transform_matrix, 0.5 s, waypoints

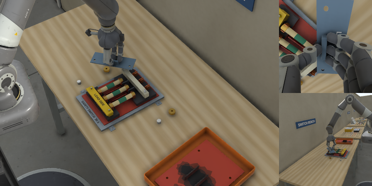R 536 195 992, 0 0 -100, 64 76 0, 7, tips 0 -19 175, 30 11 178, 0 11 178, -30 10 178. Base. Camera 136 -1093 2293, 25 61 -75, 91 -42 -4
matrix: -0.765 0.644 0.001 0.536 0.644 0.765 0.000 0.195 0.000 0.001 -1.000 0.992; gripper: 0.007; thumb: 0.000 -0.019 0.175; index: 0.030 0.011 0.178; middle: 0.000 0.011 0.178; ring: -0.030 0.010 0.178
base: 0.000 0.000 0.000

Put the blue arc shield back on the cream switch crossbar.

matrix: -0.297 0.955 -0.003 0.589 0.955 0.297 -0.006 0.109 -0.005 -0.004 -1.000 1.016; gripper: 0.000; thumb: 0.000 -0.002 0.168; index: 0.030 0.002 0.175; middle: 0.000 0.001 0.174; ring: -0.030 0.000 0.173
